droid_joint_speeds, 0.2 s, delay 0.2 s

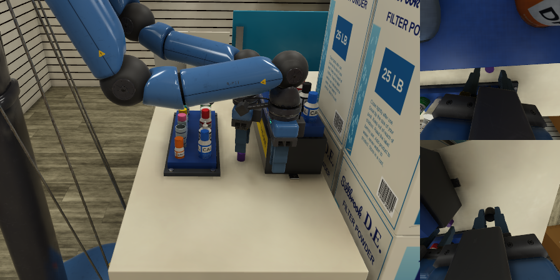R joints 6 16 83 0 -99 6, 534 -262 102, 0 0 -100, -20 -98 0, 22. L joints -35 29 55 0 -84 9, 506 -82 54, 0 0 -100, -44 -90 0, 43. Torso joints 845. Base. Camera 235 -916 566, 18 85 -50, 98 -20 1

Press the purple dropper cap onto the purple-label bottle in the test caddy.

[0.00, 0.00, 0.00, 0.00, 0.00, 0.00, 1.00, 0.00, 0.08, -0.38, 0.00, 0.30, 0.00, 0.54, 0.000, 0.000, 0.000, 0.00]
